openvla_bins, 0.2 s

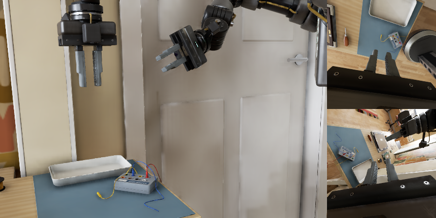R 2 -120 794, -69 48 -53, -46 -87 -19, 22. L -155 -60 653, 3 99 16, 88 -10 46, 20. Camera 297, -2 -99 -16

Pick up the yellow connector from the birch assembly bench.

129 142 130 128 128 128 51 128 142 130 128 128 128 47
